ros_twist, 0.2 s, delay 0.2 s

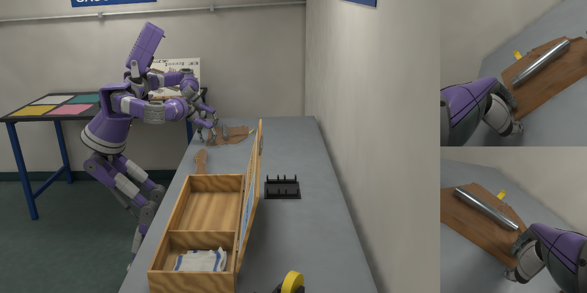R 480 -112 883, 0 0 -100, 100 6 0, 30, tips 15 25 125, 21 69 125, 4 69 125, -12 70 121. L 464 129 884, 0 0 -100, -100 -6 0, 30, tips 15 -24 125, 21 -70 125, 4 -69 125, -12 -70 121. Base. Camera 794 -2087 1628, -12 92 -37, 99 10 -6

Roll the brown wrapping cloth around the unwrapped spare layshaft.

right_twist: {linear: {x: -0.001, y: -0.001, z: -0.018}, angular: {x: 0.00, y: 0.00, z: 0.00}}
right_gripper: {position: 0.030}
right_thumb: {thumb_x: 0.000, thumb_y: 0.000, thumb_z: 0.000}
right_index: {index_x: 0.000, index_y: 0.000, index_z: 0.000}
right_middle: {middle_x: 0.000, middle_y: 0.000, middle_z: 0.000}
right_ring: {ring_x: 0.000, ring_y: 0.000, ring_z: 0.000}
left_twist: {linear: {x: 0.000, y: -0.002, z: -0.020}, angular: {x: 0.01, y: -0.03, z: 0.00}}
left_gripper: {position: 0.030}
left_thumb: {thumb_x: 0.000, thumb_y: 0.000, thumb_z: 0.000}
left_index: {index_x: 0.000, index_y: 0.000, index_z: 0.000}
left_middle: {middle_x: 0.000, middle_y: 0.000, middle_z: 0.000}
left_ring: {ring_x: 0.000, ring_y: 0.000, ring_z: 0.000}
cmd_vel: {linear: {x: 0.000, y: 0.000}, angular: {z: 0.00}}
